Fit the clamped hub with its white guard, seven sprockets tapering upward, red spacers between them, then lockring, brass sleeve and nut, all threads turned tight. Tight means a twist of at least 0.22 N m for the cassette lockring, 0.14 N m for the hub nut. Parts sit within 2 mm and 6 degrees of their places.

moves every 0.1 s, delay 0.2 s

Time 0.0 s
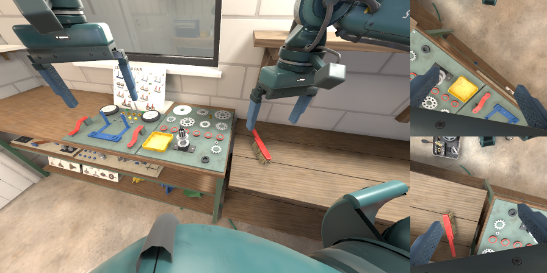C542 R542555321499600500403499474110e612513297 L448539320500600500403500474110e399496264 E486542

hold
B503502498
B511506494
B521511489
B532516483
B542521478
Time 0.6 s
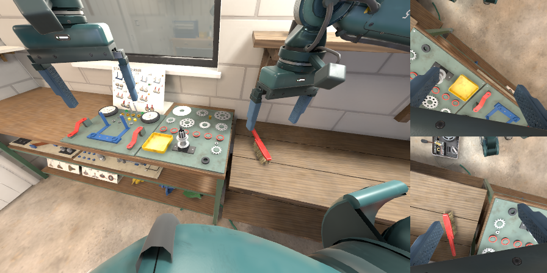C542 R542554322499600500403499474110e612513297 L448539320500600501403500474110e399496263 E486542

B550525474
B555528472
B559530470
B560530468
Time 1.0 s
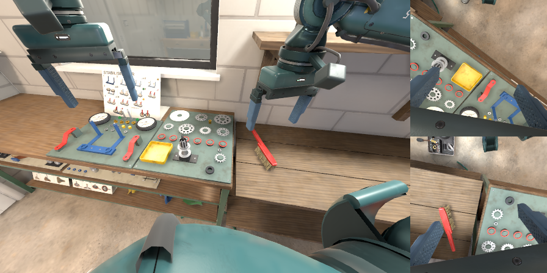C542 R542555322499600500403499474110e612513297 L448539320500600501403500474110e399496264 E486542

B560529468
B557528470
B552526473
B544523476
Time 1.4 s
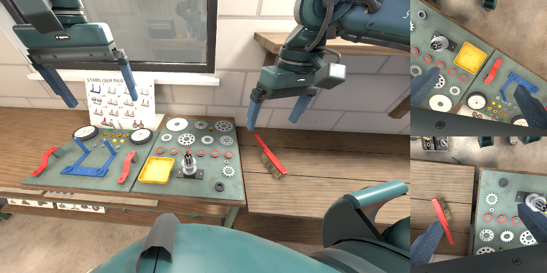C542 R542555321499600500403499474110e614513295 L448539320500600500403500474110e401496260 E486542

B536518481
B527514486
B516508492
hold
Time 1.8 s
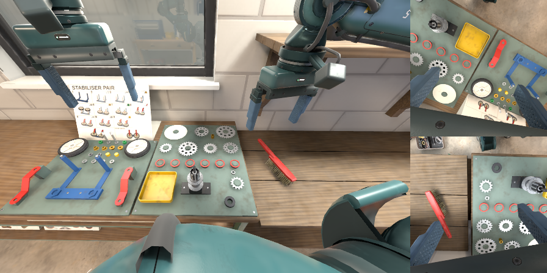C542 R542555321499600499403499474110e613513296 L448539320500600500403500474110e400496262 E486542

hold
R495500506500500500460 L501499505500500500460 B500500500
R487501517501500500460 L498501516500500500460
R477503531502500501460 L495506528502500500460
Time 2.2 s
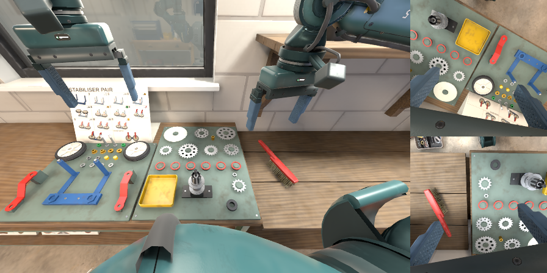C542 R542555322499600500403499474110e612513297 L448539321500600500403500474109e399496264 E486542

R471504538504500502500 L495508534504500500460
R468505542507500504500e472491520 L496510538507499500460
R466507545509501505460e473493518 L495515542510499500460
R465509547510501506460e474497518 L494519543512499501460
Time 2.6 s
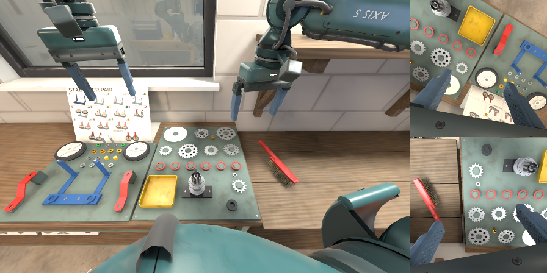C542 R532556334498600503403499474102e604510304 L446541332500600504403501474074e402498269 E486542

R466511547511501506460 L494520543513499501460
R466512546512501506460 L495522542513499500460e504510511
R466513546512501505460 L496523541513499500460
R466514546511501505460 L495524540513499500467
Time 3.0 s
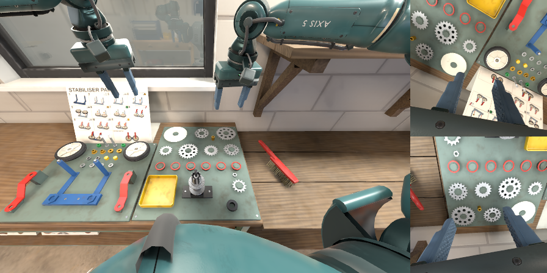C542 R517560354490598517403494475066e592508311 L444548350499598520404505473038e404502275 E486542

R466514545511501506460 L495526540513499500500
R466514545511500506460e471508514 L495527539513499501500
R467515545511500506466 L496526538513499501500
R467516545511501505500 L495526538512500500500
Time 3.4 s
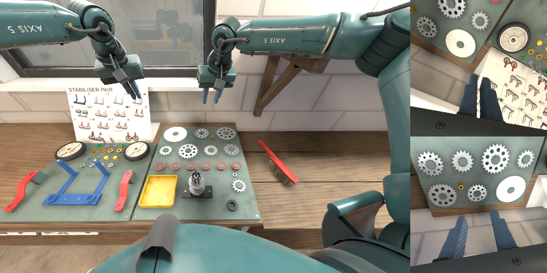C542 R503565372483593532404491475030e580512319 L442559367499593537404509473002e406508280 E486542

R467516544510501505500 L495526537510500500500
R469515543507501504500 L496525534506500500500
R472514539504500502500 L497521529503500500500
R478511530 L498516522
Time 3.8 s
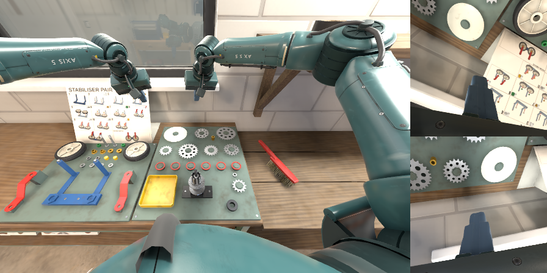C542 R488572391477587544404487475000e566517324 L440570383498586550404512474000e409516286 E486542

R484508520 L498511515
R492503510 L499505507
L500501502
hold
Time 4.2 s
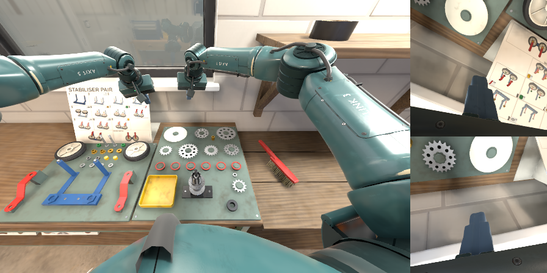C542 R480576402476586546404487474000e551525327 L438576391498586551404513475000e415524291 E486542

hold
R500500501
R500503501 L500503500
R500508500e500506500 L500508500e501505500
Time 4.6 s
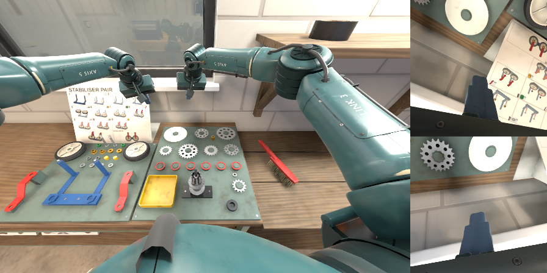C542 R480576402476585546404487474000e549526327 L438576391498586552404513475000e415524292 E486542

R500514500e500512499 L500514500e501512500
R500519500e500518500 L500519501e500518500
R500523500e501520500 L500522501e499520500
R500522500e501519500 L500522500e499519500
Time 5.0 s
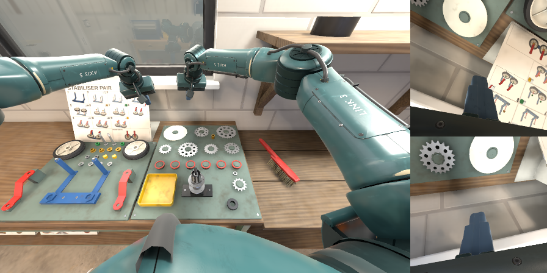C542 R480577402476585546404487474000e549525327 L438577391498586552404513475000e415523292 E486542

R500518500e500517500 L500519500e499517499
R500516500e500516500 L500516500e500516499
R500517500e500517500 L500516500e500517499
R500517500e500518500 L500517500e500517499
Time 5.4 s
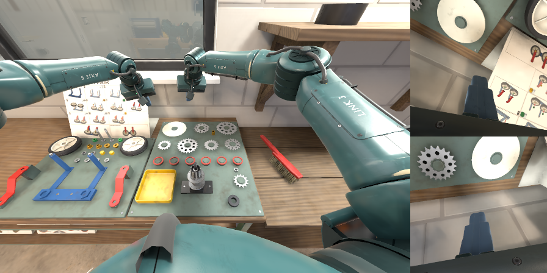C542 R480578402476585546404487474000e549526327 L438578391498585552404513475000e415524292 E486542

R500517500e501518500 L500518500e500518499
R500518500e501518500 L500518500e500518499
R500517500e500517500 L500517500e500517499
R500517500e500517500 L500517500e500517499
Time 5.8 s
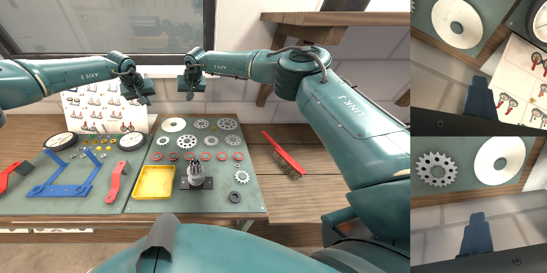C542 R480578402476585546404487474000e549525327 L438578391498585552404513475000e415524292 E486542

R500518500e500517500 L500517500e500518499
R500519500e500518500 L500518500e500518500
R500517500e500517500 L500517500e500517499
R500516500e501517500 L500517500e500517499
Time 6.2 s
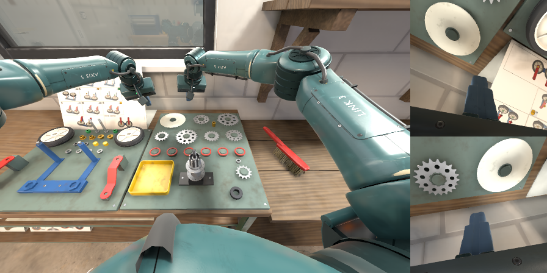C542 R480578402476585546404487474000e549525327 L439578391498586552404513475000e415524292 E486542

R500516500e501517500 L500517500e500517499
R500517500e500517500 L500517500e500517500
R500517500e500517500 L500517500e500517499
R500517500e500517500 L500517500e500518499
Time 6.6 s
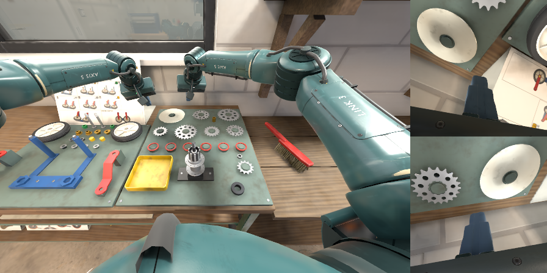C542 R480578402476585546404487474000e549525327 L438578391498586552404513475000e415524292 E486542

R500518500e500518500 L500518500e500519500
R500519500e500518500 L500518500e500518500
R500518500e500518500 L500518500e500518499
R500517500e500518500 L500517500e500518499
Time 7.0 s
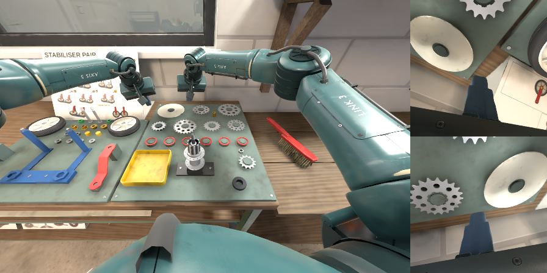C542 R480578402476585546404487474000e549525327 L438578391498586552404513475000e415524292 E486542

R500514500e500517499 L500515500e500517499
R500509500e500512499 L500509500e500512499
hold
hold
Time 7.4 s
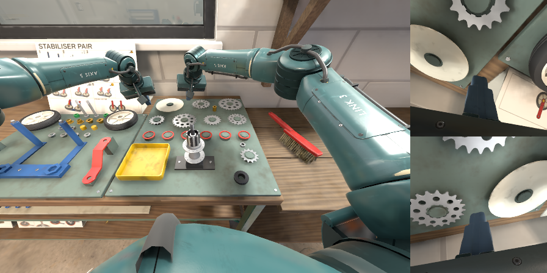C542 R480577402476585546404487474000e549525327 L438577391498586552404513475000e415523292 E486542

hold
hold
hold
R497504506 L500504507501499500500
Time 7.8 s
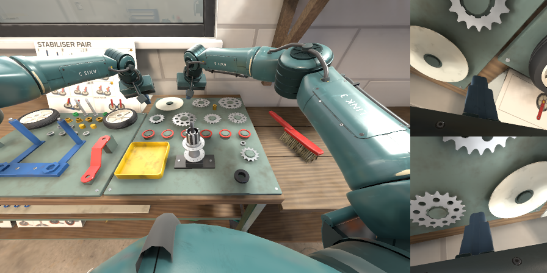C542 R480576402476585546404487474000e549525327 L438576391498586552404513475000e415524292 E486542

R493508512 L500508515
R491514515501501500500 L501513519
R491516514 L501516517501500500500
R494517510 L501518512
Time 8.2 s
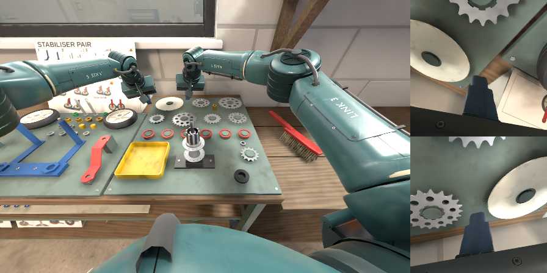C542 R478578405476585546404487474000e546528327 L438578395497585552404513474000e418526293 E486542

R495517506501500501500 L500517508
R495511502 L504510504
R493504499 L507504503
R492500498 L507500502
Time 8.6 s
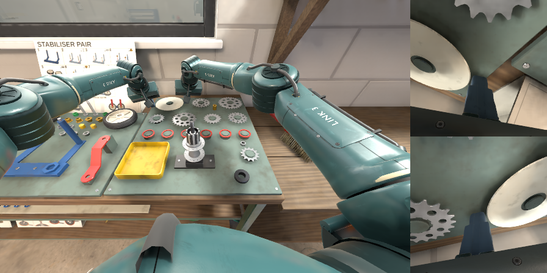C542 R475585409476585548404487475000e539534327 L439585400497585553404513474000e425533297 E486542

R492501498 L508501502
L508501501
R493500497
R493497497 L507497500
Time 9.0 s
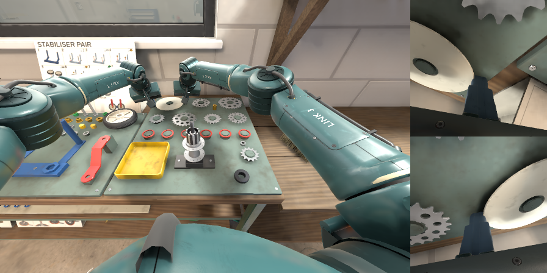C542 R474585409477584548404487476000e536535326 L440585401496585553404512473000e427534298 E486542

R494493496 L508493500
R495488492 L509488497
R497485488 L511486492
R499481481 L513482484
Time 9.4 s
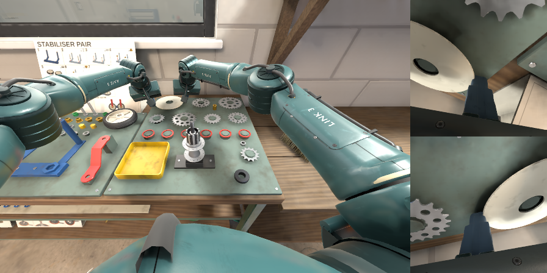C542 R474583409477585548404488476000e537533326 L440583400496585553404512473000e427533297 E486542

R503478473 L517478475
R506474464 L520474467
R509472459 L522472463
R510471456 L523472460
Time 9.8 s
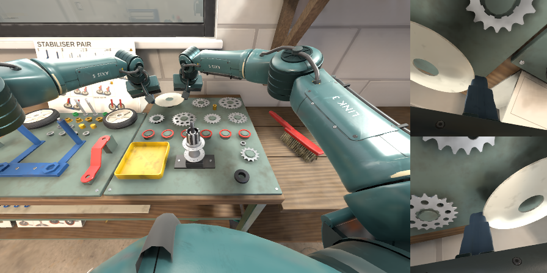C542 R477576401477585548404488476000e546526327 L443576392495585553404512473000e420525294 E486542

R510473455 L524473458e485468478
R511474454e531474486 L524475457
R511475454500498501500e529475485 L523476457
R511477454e529479484 L523477457
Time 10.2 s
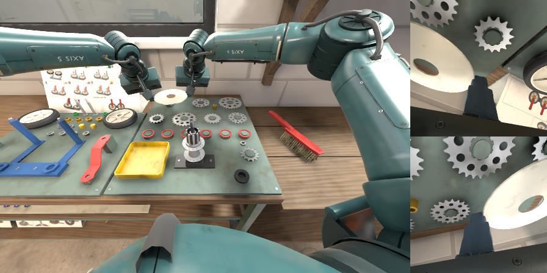C542 R484565384477585548404488476000e561514324 L450564376495585553404512473000e412512285 E486542

R512478453e528482484 L524477456
R513479452499499502500e527485483 L524479455
R512480452e526486483 L524480455501501499500
R512482452e524488482 L524482454
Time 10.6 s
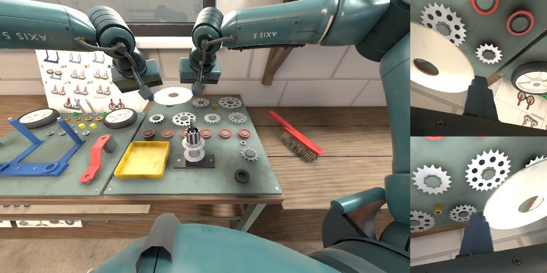C542 R492555366478584549404488476000e574505317 L457555358495585553404512473000e408501276 E486542

R513482452e523489482 L524482454
R513484451e522491482 L524484454500502498500
R513486451e521492482 L525485454
R512489452e519494482 L524489455
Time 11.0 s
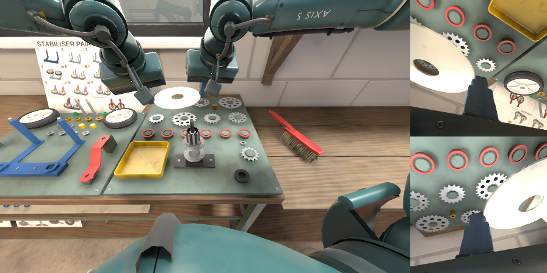C542 R499548348477584549404488476000e585500310 L465548339495584554404511473000e407493268 E486542

R512492455e517495483 L523492458
R509497461 L521497464
R506502468 L518502470
R503509478 L514508481
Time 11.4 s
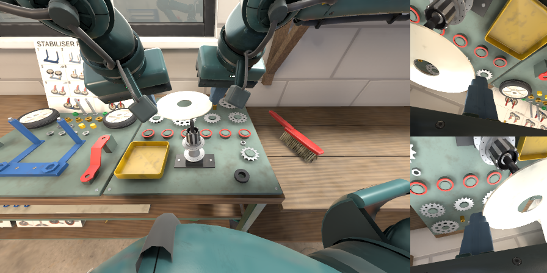C542 R507544330478584549404488476000e593497302 L472544321495584553404511473000e408487261 E486542

R499514487 L510513490
R496517494 L508516496
R495517497500498502500 L507517499
R495517498 L506517501e503501505
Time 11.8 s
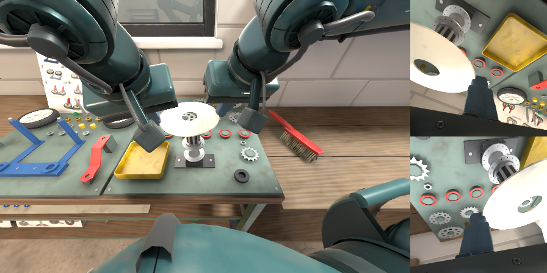C542 R509548322478585548404488476000e597497300 L475548314495585553404511473000e409485259 E486542

R495515498 L506515501
R494509498 L506508500
R495503498
L506500501
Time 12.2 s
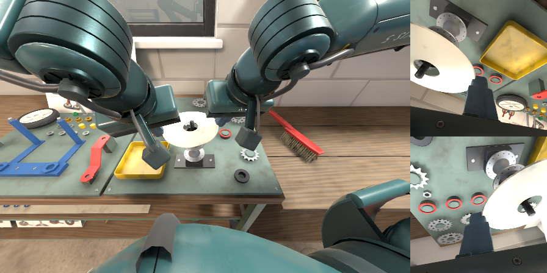C542 R510555322478585548404488476000e596499302 L475555313495585553404511473000e410485261 E486542

hold
L506499501
hold
R495500498 L506499501
R496502499e500498499 L508501502
R497505500 L509503503
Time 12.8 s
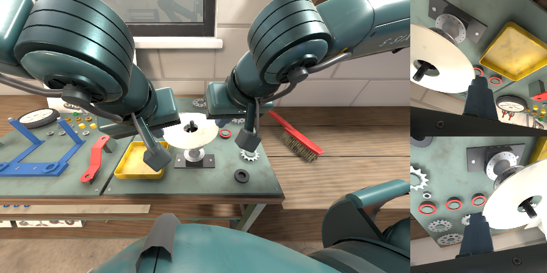C542 R510555322478585548404488476000e596499302 L475556313495585553404511473000e410485262 E486542

L509503503
hold
R495499498 L506499501
hold
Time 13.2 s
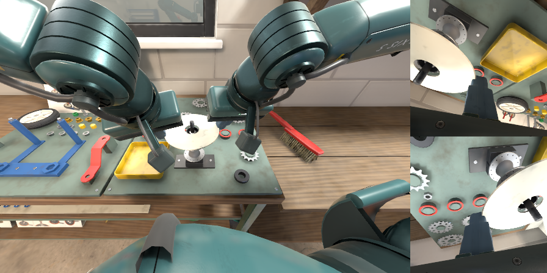C542 R510557323478585548404489476000e597499302 L476557314495585553404511473000e411486263 E486542

hold
R495500498 L506499501
R495501498 L506500501
R495502498 L507501501
R495502498 L507502501
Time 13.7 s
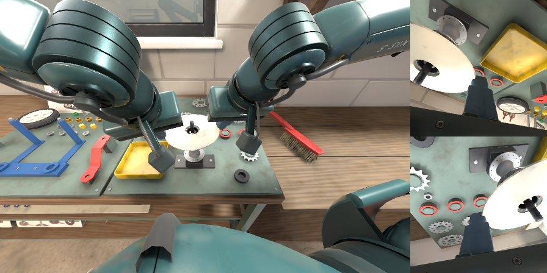C542 R510558323478585548404489476000e597500302 L476557314495585553404511473000e412486263 E486542

R495503498 L506503501
R494504498 L506504501
R494505498 L506505501
R494505498 L506505500
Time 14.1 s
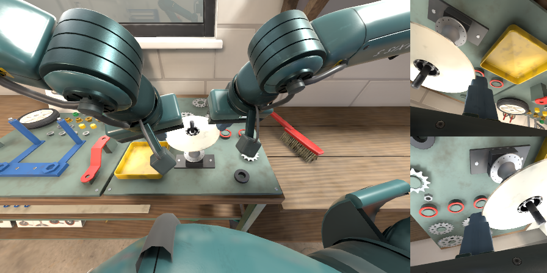C542 R511559323478585548404489476000e597500302 L476559314495585553404511473000e412486264 E486542

R495506498 L507505501
R495506498 L507505501
R494505498 L507504501
R494505498 L506504501
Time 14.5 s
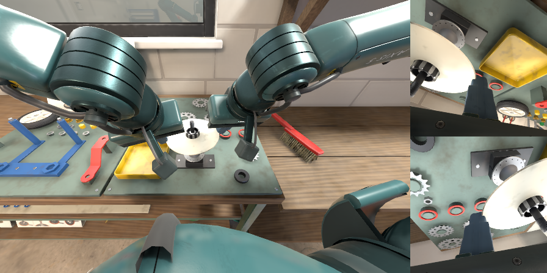C542 R511561323478585548404489476000e596501303 L476561314495585553404511473000e412487265 E486542

R494505498 L507504501
R494506498 L507505501
R494505498 L507505501
R493505498 L507505501
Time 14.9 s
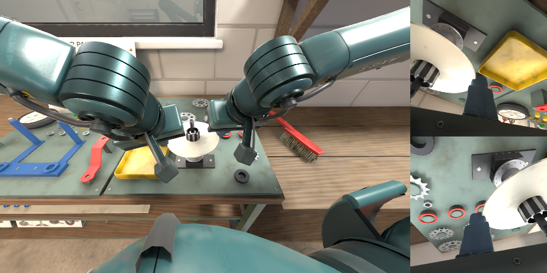C542 R511564323478585548404489476000e596501304 L476564314494585553404511473000e413487266 E486542

R493505498 L507504501
L507503501
R500498500500500500500 L500498500500500500500
hold
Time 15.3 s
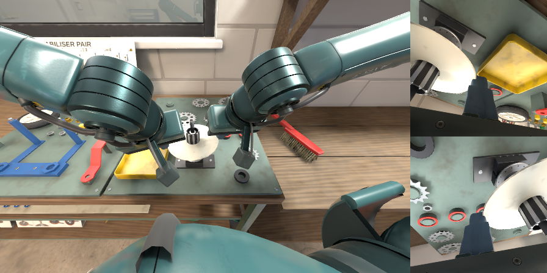C542 R511566323478585548404489476000e595502305 L476566314494585553404511473000e413488267 E486542

hold
hold
hold
hold
R498500499 L503500500
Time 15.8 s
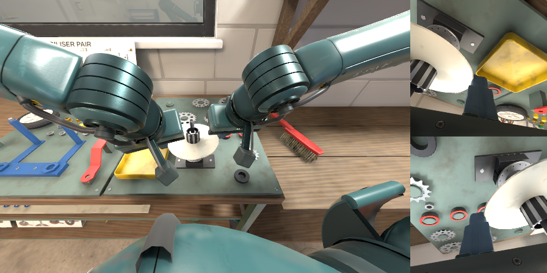C542 R511566323479585549403490477000e595502305 L476565314493585552404510472000e413488267 E486542

R498502499 L503502500
L503503500
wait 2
R498500499 L501499500
R500500500 L498499500
